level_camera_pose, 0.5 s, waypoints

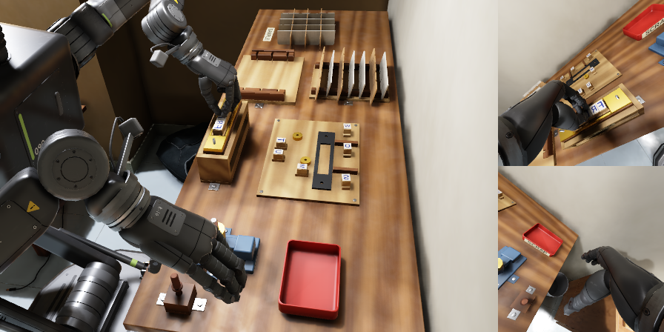R -101 487 347, 0 100 0, 98 0 -19, 96, tips 15 -12 123, 21 106 124, 4 106 125, -13 107 122, -28 104 102. L -95 550 829, 0 100 0, -98 0 19, 2, tips 15 -38 124, 24 -54 126, 6 -55 125, -10 -41 61, -21 -40 56. Base. Camera 1480, -4 66 75, 100 6 0
R475622337500600500598500481096t500500500i500500500m500500500r500500500l500500500 L476638457500600500402500519002t500500500i500500500m500500500r500500500l500500500 B500500500

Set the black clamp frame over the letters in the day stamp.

L476638457500600500402500519052t500525500i500474500m500476500r500501504l501501504
